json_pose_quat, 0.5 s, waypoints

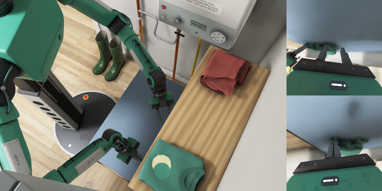R 548 -303 940, 60 -21 -77, 32 95 -1, 2. L 630 -80 966, 34 -65 -68, 89 46 0, 44. Base. Camera 671 -475 2142, -14 38 -91, 98 21 -6
{"right": {"position": [0.548, -0.303, 0.940], "rotation": [0.333, 0.152, 0.929, -0.058], "gripper": 0.002}, "left": {"position": [0.630, -0.080, 0.966], "rotation": [0.341, 0.478, 0.783, -0.206], "gripper": 0.044}, "base": [0.000, 0.000, 0.000]}

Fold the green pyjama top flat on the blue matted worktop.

{"right": {"position": [0.483, -0.288, 0.972], "rotation": [0.281, 0.156, 0.946, -0.049], "gripper": 0.000}}
